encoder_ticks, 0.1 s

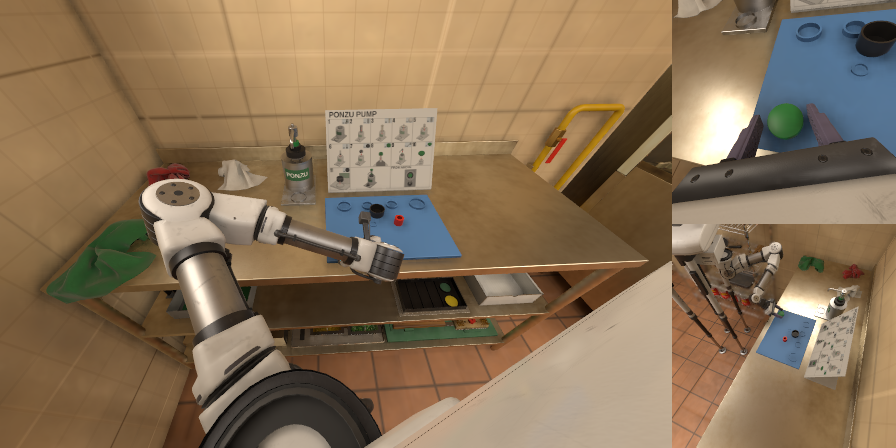R joints -19 104 105 140 -44 -96 57, 624 -237 916, 78 -3 -63, -4 -100 0, 62. Torso joints 624. Base. Head -24 44. Camera 245 -34 1419, 65 -29 -70, -41 -91 0
1835,3235,3245,3636,1552,952,2694,62,624,0,0,2048,1773,2551

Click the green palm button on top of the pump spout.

1835,3235,3245,3636,1552,952,2694,37,624,0,0,2048,1772,2551
